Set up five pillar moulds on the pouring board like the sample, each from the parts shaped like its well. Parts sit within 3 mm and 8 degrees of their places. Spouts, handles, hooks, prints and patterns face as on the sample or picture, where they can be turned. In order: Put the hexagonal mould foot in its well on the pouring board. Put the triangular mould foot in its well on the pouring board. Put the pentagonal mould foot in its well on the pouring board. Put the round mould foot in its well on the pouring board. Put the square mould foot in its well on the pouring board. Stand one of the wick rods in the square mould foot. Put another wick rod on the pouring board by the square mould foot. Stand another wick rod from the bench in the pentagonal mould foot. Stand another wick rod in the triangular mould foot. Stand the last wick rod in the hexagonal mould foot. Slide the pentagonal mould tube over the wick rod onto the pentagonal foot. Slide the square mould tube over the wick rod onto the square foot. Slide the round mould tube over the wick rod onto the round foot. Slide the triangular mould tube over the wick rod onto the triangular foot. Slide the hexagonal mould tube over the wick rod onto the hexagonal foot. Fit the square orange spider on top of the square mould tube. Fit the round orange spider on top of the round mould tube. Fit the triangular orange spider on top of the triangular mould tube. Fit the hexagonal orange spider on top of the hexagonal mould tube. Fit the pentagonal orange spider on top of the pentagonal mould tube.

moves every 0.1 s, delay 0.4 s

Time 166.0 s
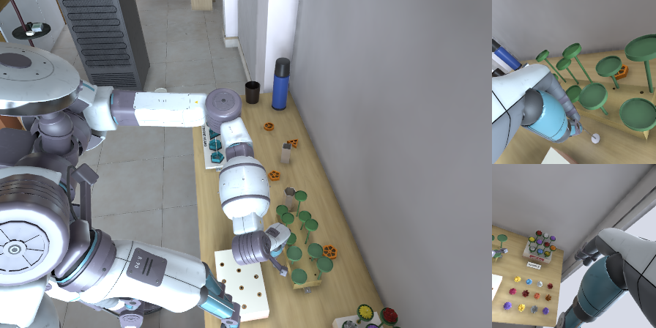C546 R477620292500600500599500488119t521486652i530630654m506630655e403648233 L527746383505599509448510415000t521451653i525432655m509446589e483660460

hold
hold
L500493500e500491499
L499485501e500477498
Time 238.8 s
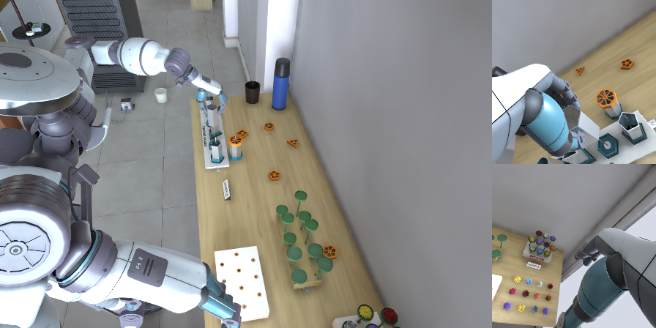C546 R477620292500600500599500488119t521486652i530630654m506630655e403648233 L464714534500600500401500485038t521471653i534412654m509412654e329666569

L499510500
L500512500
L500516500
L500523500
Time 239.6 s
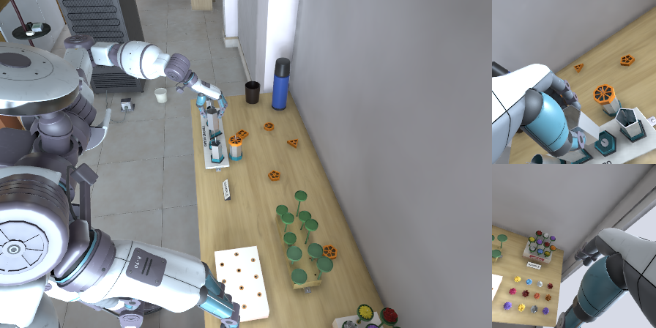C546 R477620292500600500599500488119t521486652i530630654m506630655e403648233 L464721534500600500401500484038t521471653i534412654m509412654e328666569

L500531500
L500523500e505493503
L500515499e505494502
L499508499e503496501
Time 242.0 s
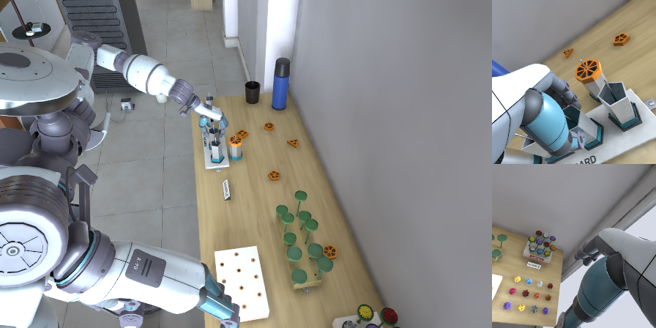C546 R477620291500600500599500488119t521486652i530630654m506630655e403648233 L464747533501600500401501484038t521471653i534413654m509412654e333663570

hold
hold
hold
hold
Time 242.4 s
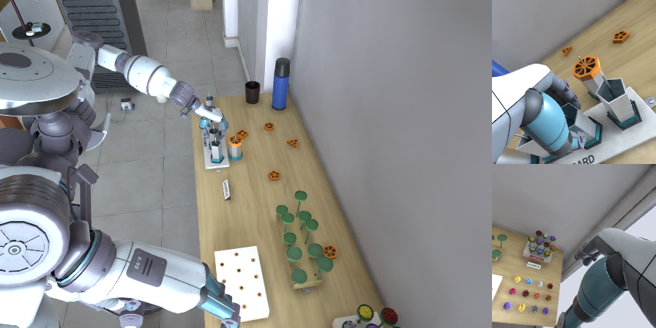C546 R477620292500600500599500488119t521486652i530630654m506630655e403648233 L464750534501600500401501484038t521471653i534413655m510412654e334663571

L499502500
L499501500
L499500500
L499499500
L499498500
L499497500
hold
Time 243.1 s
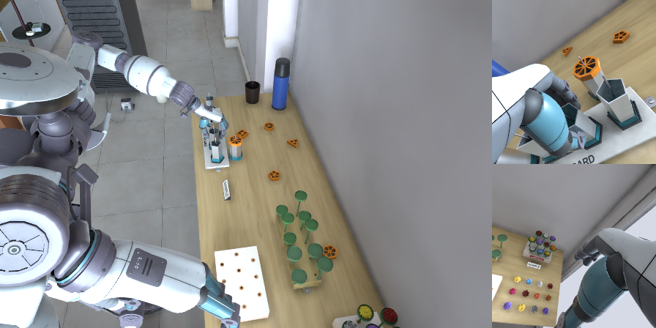C546 R477620292500600500599500488119t521486652i530630654m506630655e403648233 L464749534501600500401501484038t521471653i534413655m510412654e334663571

hold
hold
L500501500
Lt502480495i499511497m499510497
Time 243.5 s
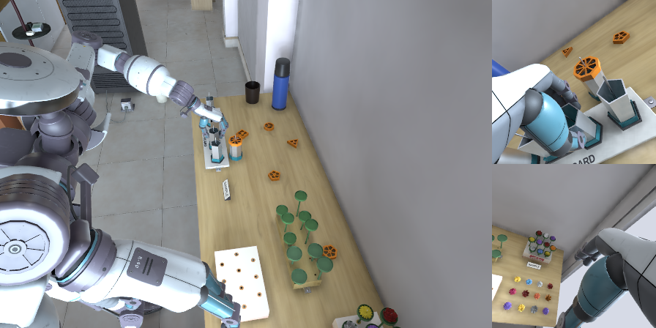C546 R477620292500600500599500488119t521486652i530630654m506630655e403648233 L464749534501600500401501484038t521471653i534413655m510412654e333663570

L500502500t501493499i500504499m500503499
Lt500501500i500499500m500499500
hold
Li500499500m500499500
Lt500501500i500499500
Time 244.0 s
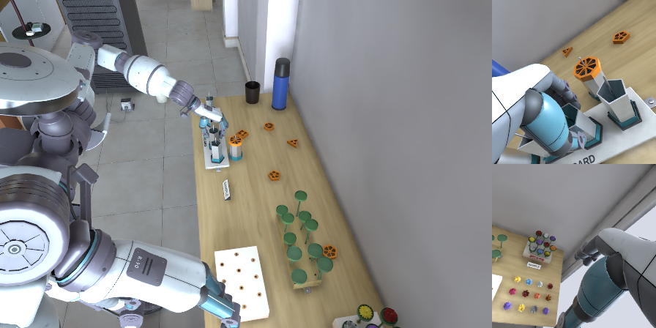C546 R477620292500600500599500488119t521486652i530630654m506630655e403648233 L464749534501600500401501484038t521471653i534413654m509412654e334663571

L500499500i500498500m500498500
L500489500t500506500i500495500m500494500
L500476500t500509500i500492500m500491500
L499462500t500509500i500492500m499492500e487503497
L500454502500499500500i500495500m499496500e490504497
L507454506500495500500t500502500i500498500e501501500
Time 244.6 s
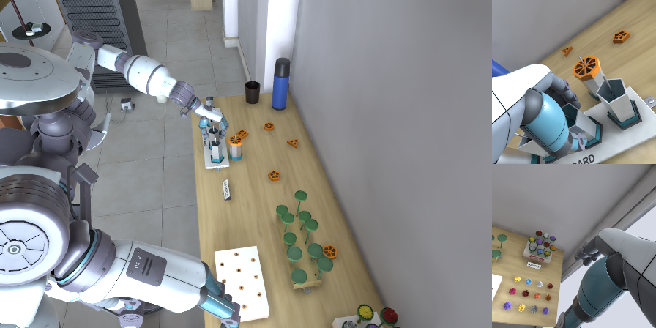C546 R477620292500600500599500488119t521486652i530630654m506630655e403648233 L464749534500600500401500484043t521474653i534410655m510410654e334663571

L516462511500491500500e513496504
L525481517500486501500e527493507
L531500522500482501500
L533513524500481500500
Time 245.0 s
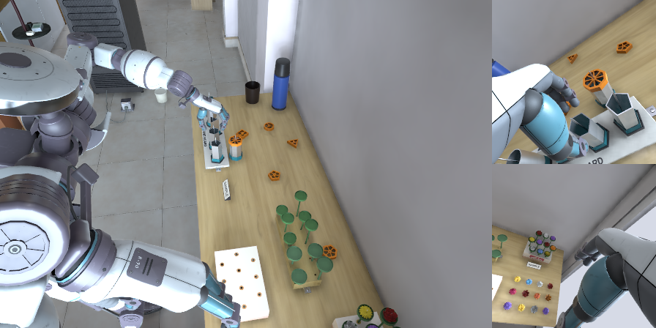C546 R477620292500600500599500488119t521486652i530630654m506630655e403648233 L464735534501600500401501483061t521483653i534401655m509401654e330664569

L532519524500481500500
L532523523501480500500
L532528523501480500500
L531535522501482500500
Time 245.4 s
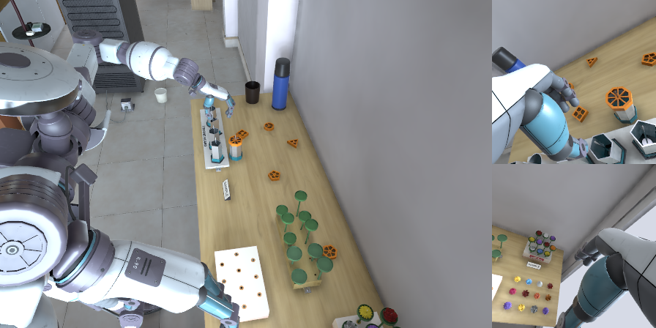C546 R477620292500600500599500488119t521486652i530630654m506630655e403648233 L473725541500600500406500465062t521483653i534401655m509401654e339661572

L528542520501483500500
L522548515501487500500e542497499
L514549510501491500500e534500498
L506540505e523502498
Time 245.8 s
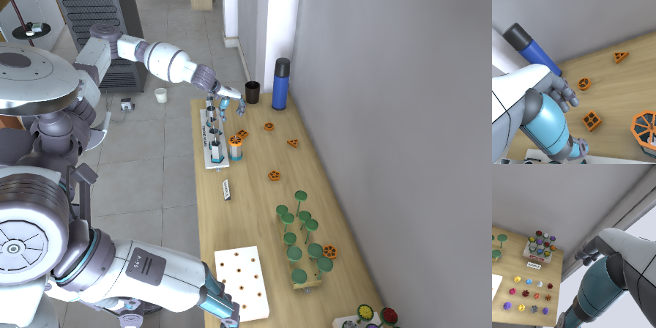C546 R477620292500600500599500488119t521486652i530630654m506630655e403648233 L486734551500600499420499440062t521483653i534401655m509401654e358657574

L501530501
L499517500
L499506500500500499500
hold
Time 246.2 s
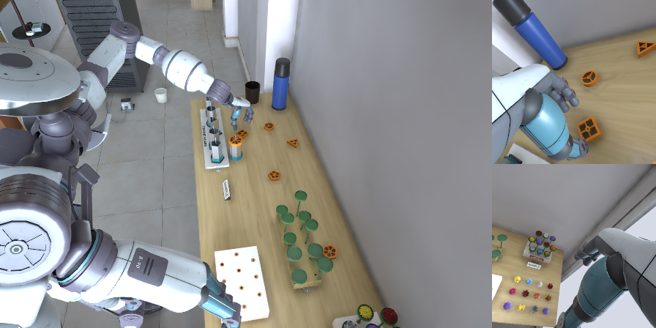C546 R478620292500600500599500488119t521486652i530630654m506630655e403648233 L496753557499600499433499426062t521483653i534401655m509401654e375656574

hold
L500506500
L500512500
L500514500
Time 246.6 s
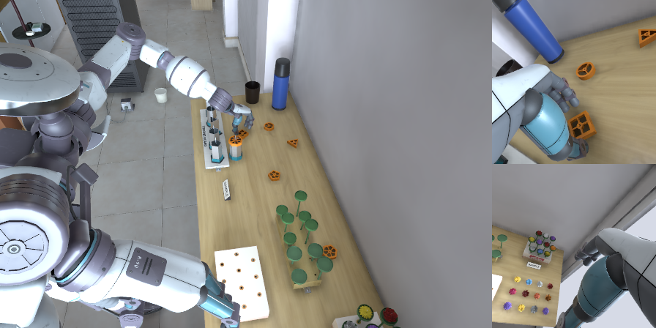C546 R477620292500600500599500488119t521486652i530630654m506630655e403648233 L496761558500600500434500425062t521483653i534401655m509401654e379657573

L501511500
L500507500
hold
hold
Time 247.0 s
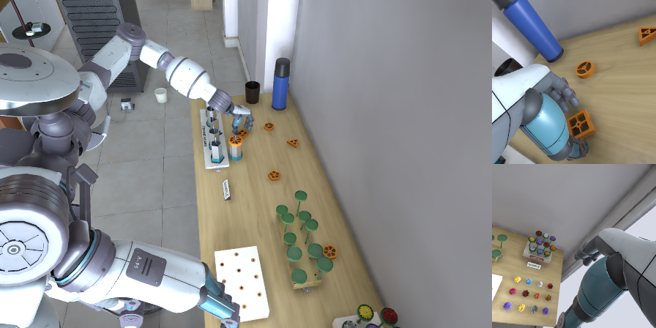C546 R477620292500600500599500488119t521486652i530630654m506630655e403648233 L496763558500600500434500425062t521483653i534401655m509401654e380657573

Lt500498500i500502500m500501500
L501501501t500494500i500505500m500505500
Li500505500
L500501500i500505500m500505500
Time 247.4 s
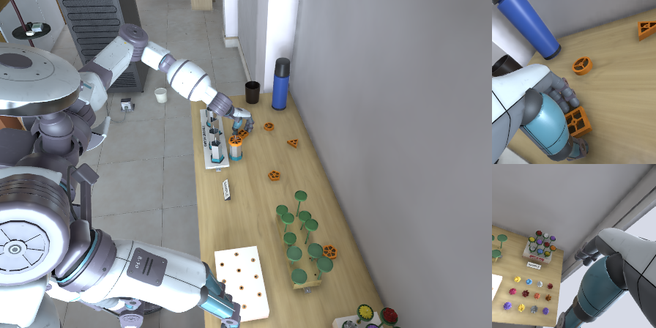C546 R477620292500600500599500488119t521486652i530630654m506630655e403648233 L496766558500600500434500425062t521483653i534401655m509401654e381658573

Lt500496500i500505500m500504500
Lt500496500i500506500m500504500
Lt500496500i500505500m500504500
L500500501t500495500i500506500m500504500
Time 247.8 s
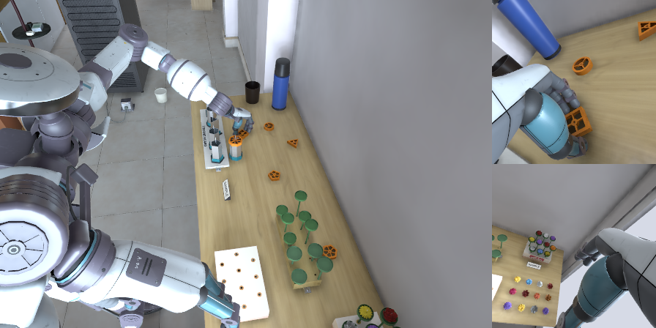C546 R477620292500600500599500488119t521486652i530630654m506630655e403648233 L496766558500600499434500425054t521479653i534405655m509405654e381658573

L500493501t500495500i500506500m500504500
L500483501t500499500i500502500m500504501
L498469502500501500500t501499499i500502499m500499500
L493460505500503500500t501493499i499504499m500501499
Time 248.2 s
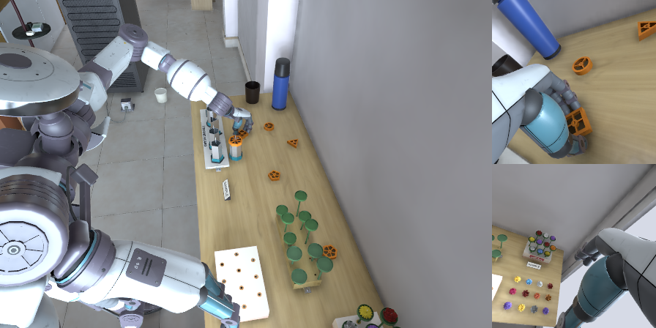C546 R477620292500600500599500488119t521486652i530630654m506630655e403648233 L496766558500600499434500425046t521477653i534411655m509410654e381658573

L487455512500506500500t501487498i499506499m500503498
L480457519500509500500t501484497i499508498m500506498
L475461525500512500500
L471465528500514500500i499509498
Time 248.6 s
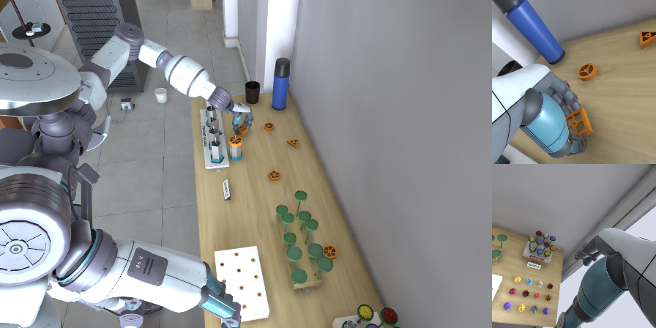C546 R478620292500600500599500488119t521486652i530630654m506630655e403648233 L496757558500600500433500426043t521476653i534414655m509412655e378657574

L468470530500515500500m500506499
L467473532500515500500
L466475533500515501500e452514490
Re499499500 L466475533500516500500e457516489
